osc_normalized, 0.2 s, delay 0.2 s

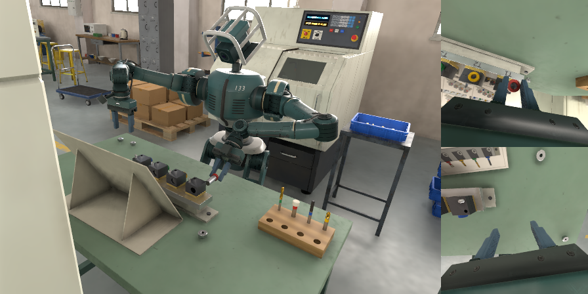R 439 -313 182, 0 -1 -100, 0 -100 1, 66. L 464 124 92, 74 -13 -66, 12 99 -7, 25. Base. Camera 1327 496 631, -84 -36 -41, -41 91 6

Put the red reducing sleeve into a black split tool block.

[0.000, 0.000, 0.000, 0.000, 0.000, 0.000, -0.20, 0.000, 0.000, 0.000, 0.003, 0.004, -0.001, 0.73, 0.000, 0.000, 0.000]
